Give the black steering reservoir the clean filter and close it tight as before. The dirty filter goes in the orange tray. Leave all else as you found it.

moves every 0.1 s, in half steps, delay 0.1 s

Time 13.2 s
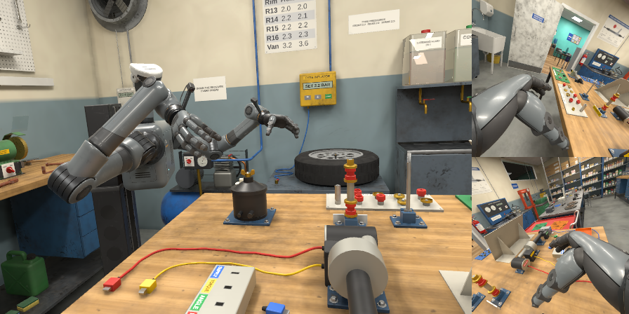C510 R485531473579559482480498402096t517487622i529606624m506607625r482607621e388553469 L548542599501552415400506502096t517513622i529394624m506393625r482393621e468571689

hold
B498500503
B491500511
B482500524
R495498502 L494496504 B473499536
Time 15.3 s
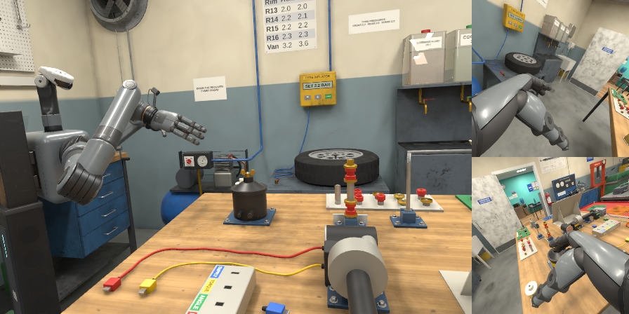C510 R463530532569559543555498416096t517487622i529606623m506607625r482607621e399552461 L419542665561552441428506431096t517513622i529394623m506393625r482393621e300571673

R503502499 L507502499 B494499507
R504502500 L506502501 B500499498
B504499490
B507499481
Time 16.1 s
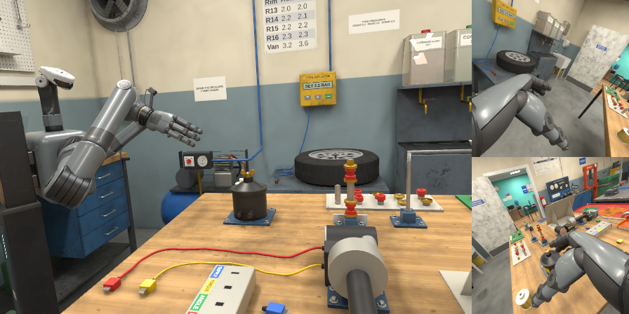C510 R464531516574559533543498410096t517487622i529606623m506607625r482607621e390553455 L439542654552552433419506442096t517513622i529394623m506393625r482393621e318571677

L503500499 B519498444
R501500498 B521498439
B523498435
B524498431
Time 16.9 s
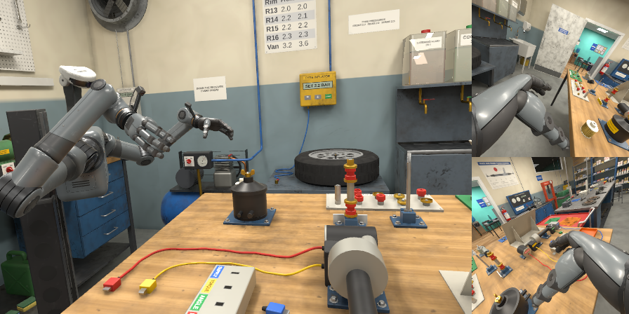C510 R451531469581559498499498400096t517487622i529606623m506607625r482607621e360553446 L489542604518552417402506483096t517513622i529394623m506393625r482393621e388571678

B526497422
B526497425
B525498427
B524498431
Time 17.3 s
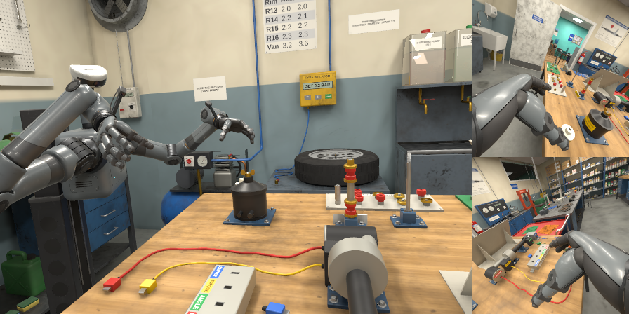C510 R438531449579559481478498403096t517487622i529606623m506607625r482607621e341553448 L504542574499552415400506504096t517513622i529394623m506393625r482393621e426571665

B523498434
R500498500 B521498437
B519498444
B517498450
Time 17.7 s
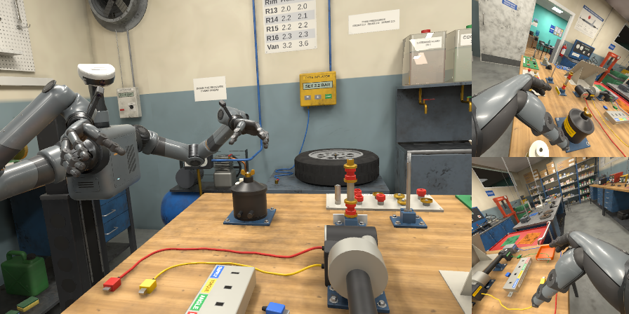C510 R422531434573559465459498409096t517487622i529606623m506607625r482607621e327553452 L511542543482552417403506524096t517513622i529394623m506393625r482393621e453571648

R499500502 B515498457
R501500503 L501500503 B513499463
L501500503 B510499471
B507499479
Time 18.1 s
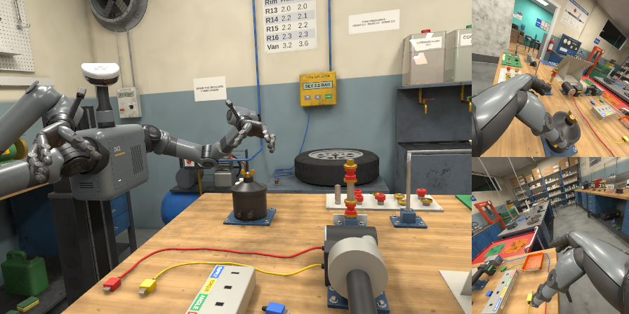C510 R412531427568559457448498415096t517487622i529606623m506607625r482607621e319553456 L514542524472552419407506536096t517513622i529394623m506393625r482393621e468571636

R499498502 L498498504 B504499486
R501498503 L497498505 B501499493
hold
hold
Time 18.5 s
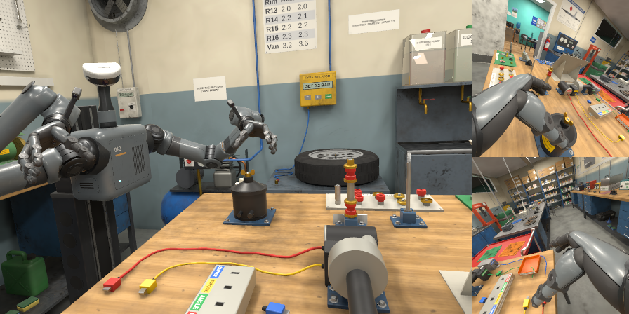C510 R410531426567559455446498416096t517487622i529606623m506607625r482607621e318553456 L513542521471552420407506538096t517513622i529394623m506393625r482393621e471571634

hold
L501500498
hold
hold
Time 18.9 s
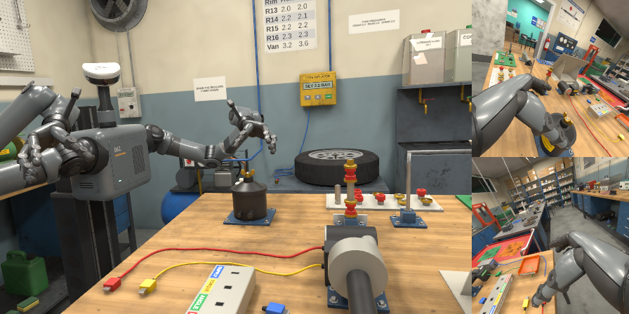C510 R409531426567559455446498416096t517487622i529606623m506607625r482607621e318553456 L513542520470552420408506538096t517513622i529394623m506393625r482393621e471571633

hold
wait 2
B500500500
Lr501507501
Lr503532498
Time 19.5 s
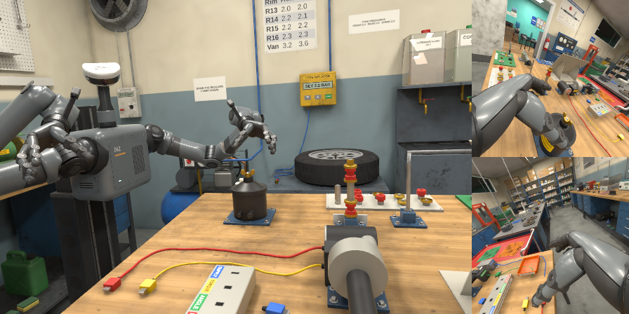C510 R409531426567559455446498416096t517487622i529606623m506607625r482607621e317553457 L513542520470552420408506538096t517513622i529394623m506393625r482395621e471571633

Lr505561475
Lr504556450
Lr502532454
Lr500507474
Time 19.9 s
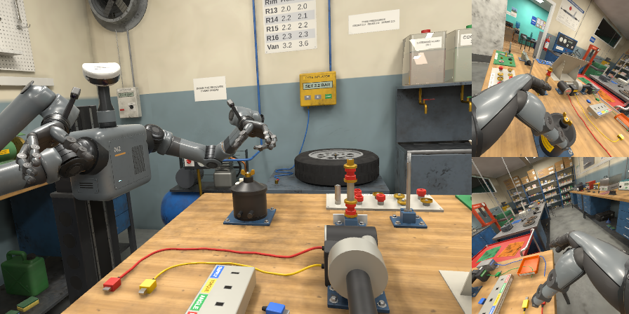C510 R409531426567559455446498416096t517487622i529606623m506607625r482607621e317553457 L513542520470552420408506538096t517513622i529394623m506393625r487460578e471571633

Lr500501492
Lr500500495
Lr500499496
Rr501494501
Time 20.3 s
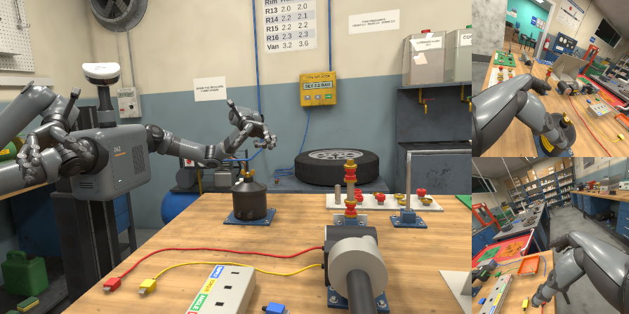C510 R409531426567559455446498416096t517487622i529606623m506607625r482607621e317553457 L513542520470552420408506538096t517513622i529394623m506393625r487460568e471571633

Rr503467498
Rr505439475
Rr504445454
Rr502470451
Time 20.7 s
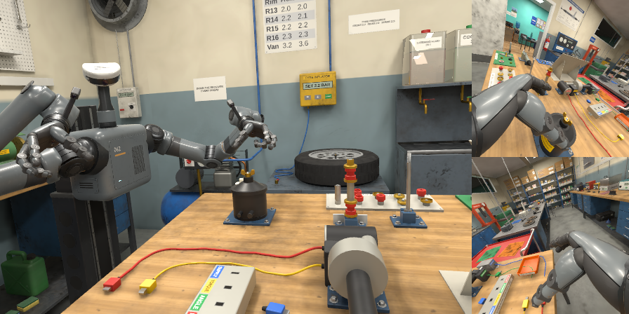C510 R409531426567559455446498416096t517487622i529606623m506607625r487547598e318553457 L513542520470552420408506538096t517513622i529394623m506393625r487460567e471571633

Rr500492473
hold
Rr500500495
hold
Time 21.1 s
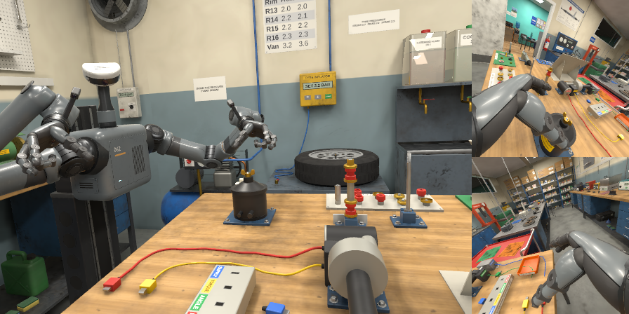C510 R409531426567559455446498416096t517487622i529606623m506607625r487540568e318553457 L513542520470552420408506538096t517513622i529394623m506393625r487460567e471571633

R506500501500498500500
R515504501502494501500
R526506502501490503500e515504488
R537508503501484503500e522512484
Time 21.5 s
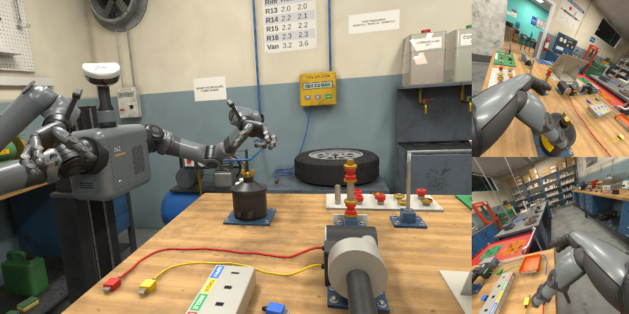C510 R412531426568560458449497414096t517487622i529606623m506607625r487540567e319553455 L513542520470552420408506538096t517513622i529394623m506393625r487460567e471571633

R549508505501480503500e526510480
R559510508500478504500e531506475
R568512512499474506500e539504473
R577512517499470506500e541502472
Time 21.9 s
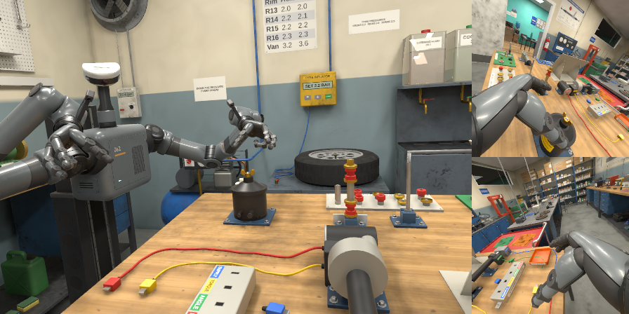C510 R425534428572562470465496406096t517487622i529606623m506607625r487540567e326554450 L513542520470552420408506538096t517513622i529394623m506393625r487460567e471571633

R581512521496466507500e548500473
R586510526493464510500e550498472
R590510530492464512500e556492470
R593512534490464511500e557486473
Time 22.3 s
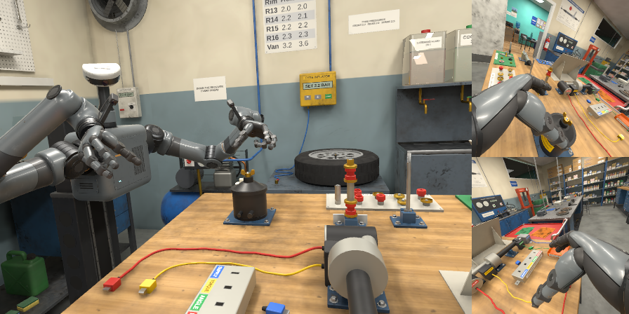C510 R447537435572568488494489401096t517487622i529606623m506607625r487540567e338552443 L513542520470552420408506538096t517513622i529394623m506393625r487460567e471571633

R592514536487464512500e556486474
R588512534483464512500e556482479
R583512531480466512500e549472482
R578512528478468513500e546466485
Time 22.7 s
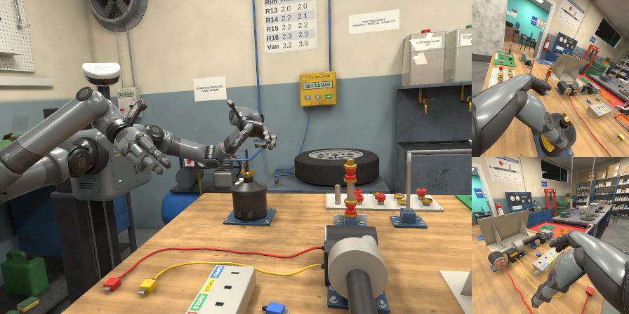C510 R463540442568574496518478404096t517487622i529606623m506607625r487540567e350547438 L513542520470552420408506538096t517513622i529394623m506393625r487460567e471571633

R571512523477470515500e547466488
R564512515475474514500e540464491
R555512506474478511500e531462496
R547510497474480511500
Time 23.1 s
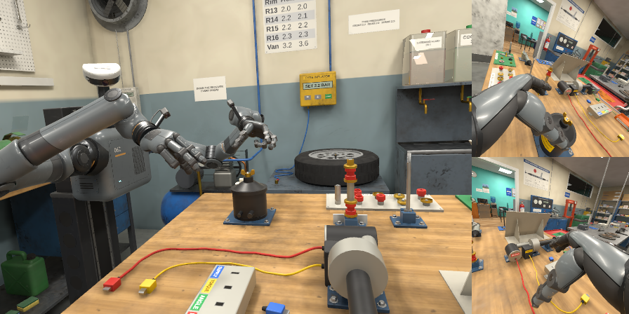C510 R478543445559581493541462417096t517487622i529606623m506607625r487540567e358538436 L513542520470552420408506538096t517513622i529394623m506393625r487460567e471571633

R539508486476484512500e518462500
R532504476476488512500e513460502
R525504468475490510500e509464505
R516502463478492509500e504468506
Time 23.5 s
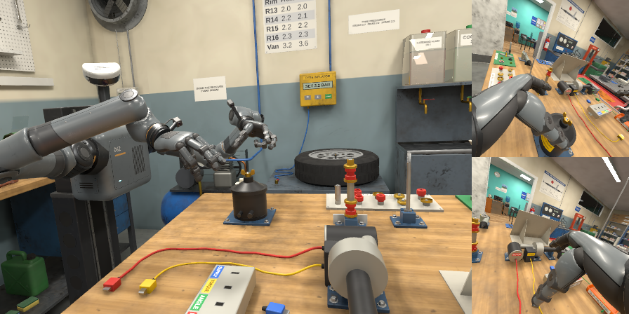C510 R484544439553583483551453428096t517487622i529606623m506607625r487540567e362530437 L513542520470552420408506538096t517513622i529394623m506393625r487460567e471571633

R509498460479494510500e496466507
R505496460480496508500e498468508
R502496461484498505500e496474507
R498496463487500504500e495480506
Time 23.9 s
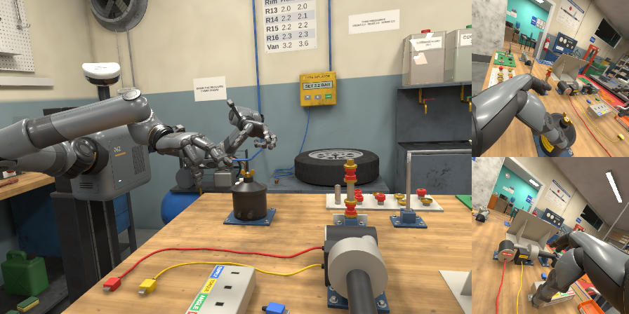C510 R486544430548583473556447437096t517487622i529606623m506607625r487540567e361523438 L513542520470552420408506538096t517513622i529394623m506393625r487460567e471571633

R497496467488500505500e493484505
R496496473491500504500e495488504
R497496480495500502500e498492504
R499498488497500501500e496492503
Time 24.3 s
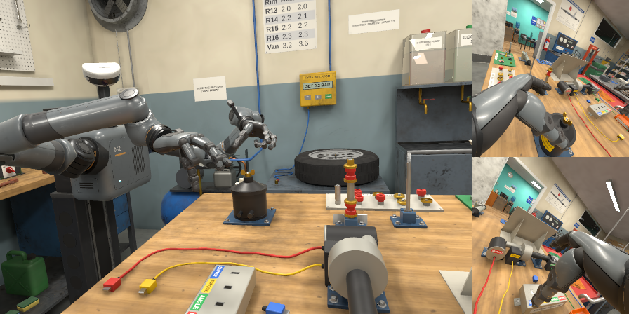C510 R485543423546583467558444440096t517487622i529606623m506607625r487540567e360521439 L513542520470552420408506538096t517513622i529394623m506393625r487460567e471571633

R500498496e500498500
hold
hold
hold
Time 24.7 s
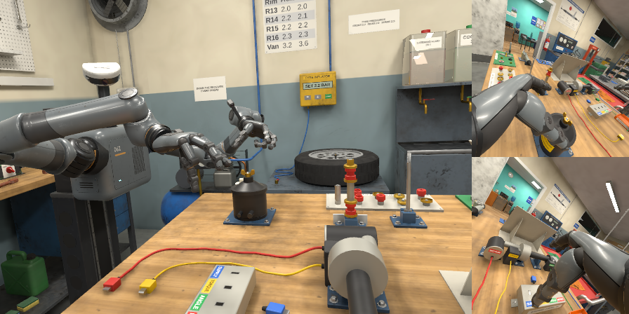C510 R485543423546583467558444440096t517487622i529606623m506607625r487540567e360520439 L513542520470552420408506538096t517513622i529394623m506393625r487460567e471571633

Rt500504501i500497501m500496500 L498500495505500498500t500496501i500503501m500504500
Rt500509502i499491501m500491500 L497498489513500496500t500491502i499509501m500509500
R498500499t500511501i499489501m500488500 L497496485520500492500t500489501i499511501m500512500
Rt500512501i499488500m500488500 L495498479525500490500t500488501i499512500m500512500
Rt500512500i499489500m500488500 L494498477530500489500t500488500i499511500m500512500
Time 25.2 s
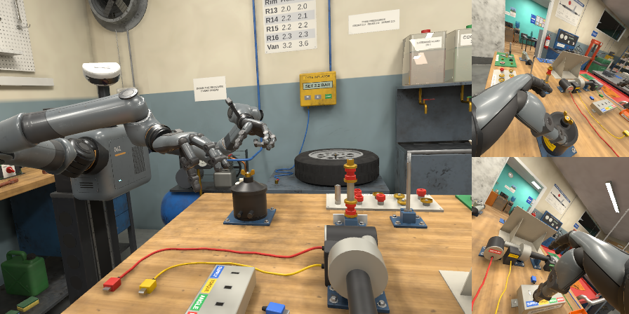C510 R485543423546583467558444440082t517497624i528595625m506597625r487540567e360520439 L513542518473562426408505539082t517503624i528405625m506403625r487460567e475564630

Rt500512500i499489500m500488500 L493496474534500486500t500488500i499511500m500512500
Rt500512500i499488500m500488500 L494496472536500487500t500492500i500505500m500507500
Rt500512500i499489500m500488500 L493498474536500487500t500492500i500504500m500504500r500500499
Rt500503500i500499500m500499500 L495500475534500486500t500499500m500502500
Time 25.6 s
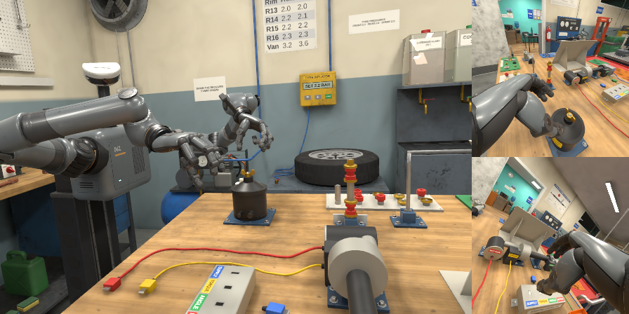C510 R485543423546583467558444440049t517513624i526579625m506580625r487540567e360520439 L511543512481583448409504540057t517489624i527416625m506416625r487460567e480550622

Rt501513498i500495499m500494498r500500498 L494500477534500486500i500501500m500501500
Rt500501500i500497500m500497500r500500501 L492500476534502486500t500489499i500506500m500507499r500500499
Ri500499500m500499500r500500501 L494500477535502489500t500499500i500502500m500502500r500500501
Rt500509498i499493499m500494499r500500499 L494502477535500489500t500494500i500504500m500504500r500500501e500456439
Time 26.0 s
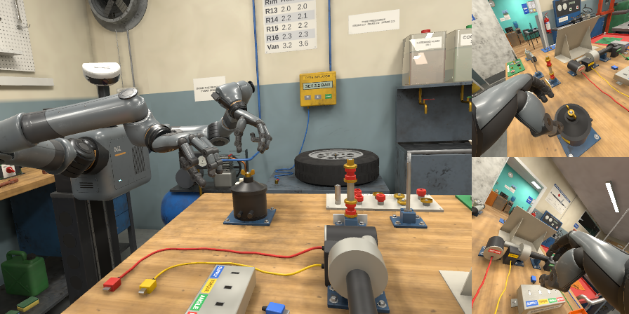C510 R485543423546583467558444440041t517518624i526576625m506576624r487540567e360520439 L510543508489595472409502542046t517483623i527420625m506421624r487460566e481539611

Rt499500500i500499500m500499500r500500499 L492506476534500486500t500503500i500499500m500499500
Rt500506499i500496500m500497500 L490516466529500488500t500502500i500500499
Rt500495501i500503501m500502501r500500501 L489526456523500489500i500499500m500499500
Ri500502500 L491532464517500493500
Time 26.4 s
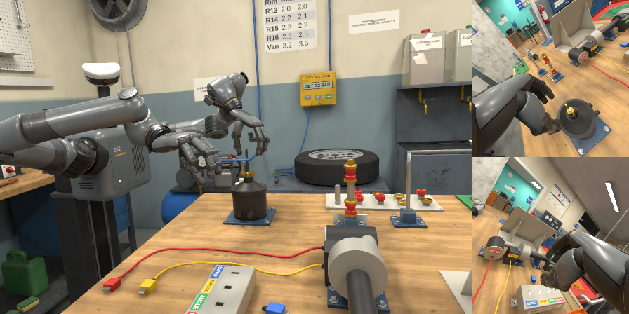C510 R485543423546583467558444440033t517523623i526573625m506573624r487540566e360520439 L509546502497600492409500542048t517485624i527420624m506420624r487460567e479531598

L494528477512500495500
L498516490506500496500
hold
hold
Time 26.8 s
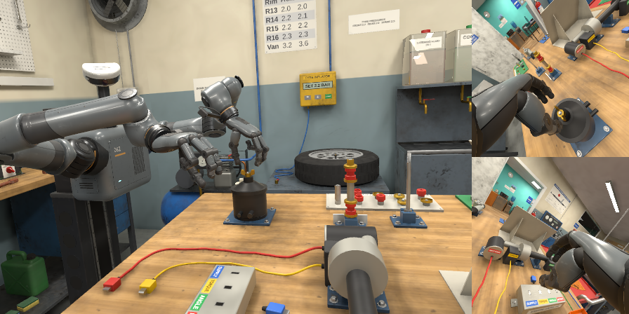C510 R485543423546583467558444440039t517519624i526575624m506575624r487540567e360520439 L508551498500600500409500542049t517486624i527420625m506420624r487460567e478531593

hold
L509504487
L520508474
L530514464
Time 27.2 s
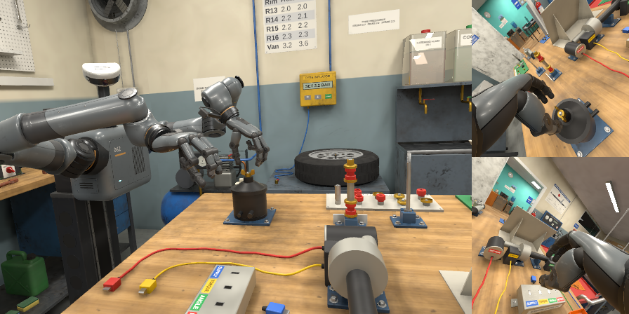C510 R485543423546583467558444440039t517519624i526575624m506575624r487540567e360520439 L510552495500600500409500542049t517486624i527420625m506420624r487460567e478531591

L536518460
L526526471
L513530488
L513520502
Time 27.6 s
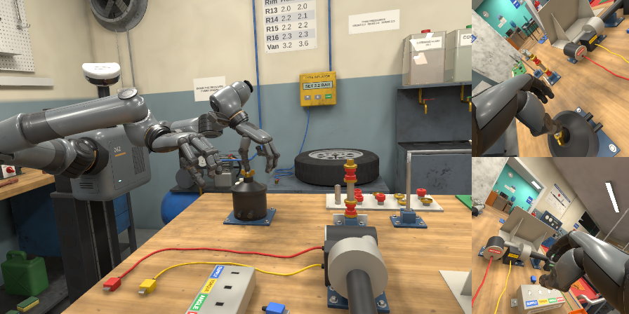C510 R485543423546583467558444440039t517519624i526575624m506575624r487540567e360520439 L516556489500600500409500542049t517486624i527420625m506420624r487460567e476532585

L518506509
L517500511500500500500
L513500514
L511500514
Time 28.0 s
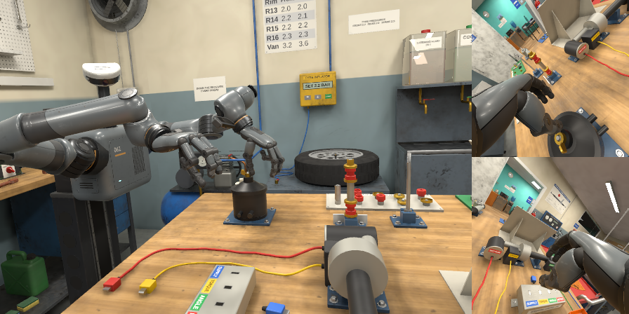C510 R484543423546583467558444440039t517519624i526575624m506575624r487540567e360520439 L519558491500600500409500542050t519487624i527420625m506420624r487460567e476532586

L509500518t498500500
L507500522t497500500
L504500522
L498500526t496501500
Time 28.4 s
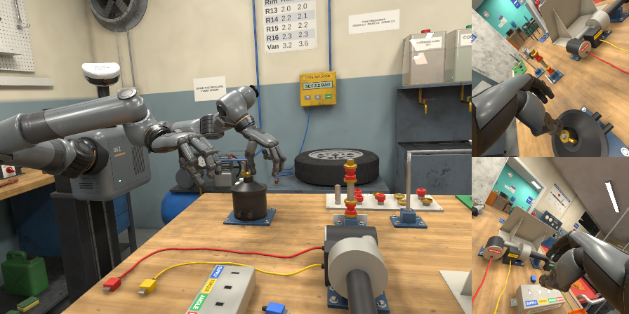C510 R484543423546583467558444440039t517519624i526575624m506575624r487540567e360520439 L520558494500600500409500542049t519486624i527420625m506420624r487460567e478533589

L492500525e508514524
L494500517
Lt498503499
hold
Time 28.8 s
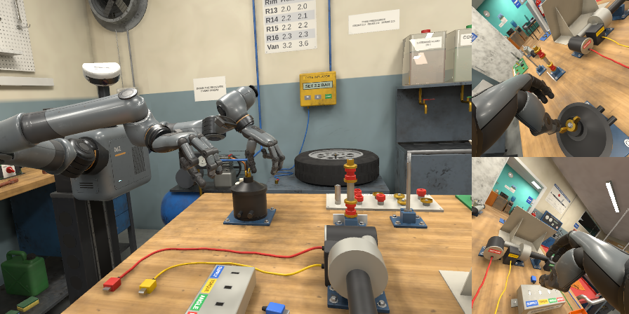C510 R485543423546583467558444440039t517519624i526575624m506575624r487540567e360520439 L519558498500600500409500542048t516485624i527420625m506420624r487460567e479534593

Lt500504500
L496500503t500504500
L484498510t501504500
L470496514
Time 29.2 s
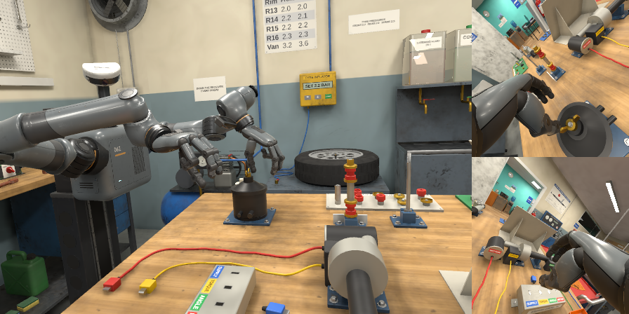C510 R485543423546583467558444440039t517519624i526575624m506575624r487540567e360520439 L518558498500600500409500542049t515486623i527420625m506420624r487460567e479534594

L459496501
L455498482t502503501
L468498461
L488500449
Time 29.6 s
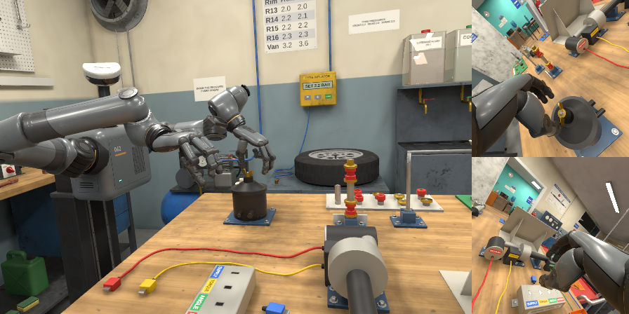C510 R485543423546583467558444440039t517519624i526575624m506575624r487540567e360520439 L510558496500600500409500542052t515489624i527420625m506420624r487460567e478534592

L516500455t503500500
L539500468t503498500
L550500494t503496500
L548500520t502494500
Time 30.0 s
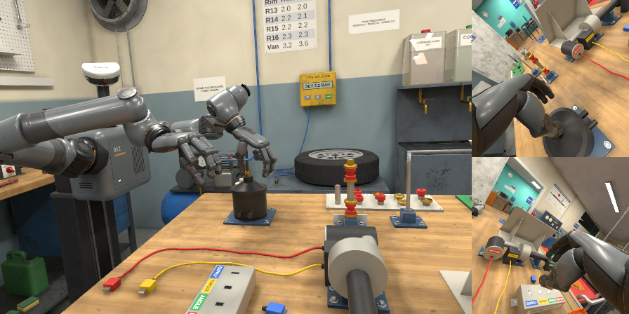C510 R484543423546583467558444440039t517519624i526575624m506575624r487540567e360520439 L516558489500600501409500542056t518492624i527420625m506420624r487460567e476532584

L533500541t501493500
L512500551t499493500
R503498504 L487500552t496495500e517516551
L464500540e512516542
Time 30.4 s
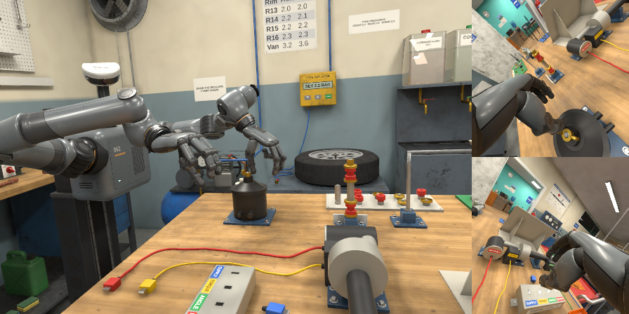C510 R485543423546583467558444440039t517519624i526575624m506575624r487540567e360521439 L519557497500600500409500542045t520482624i527420625m506420624r487460567e479534593

L452500511t496502500
L451498482t497504500
R496502495 L465498458t498505500
R497502496 L487500446t500506500
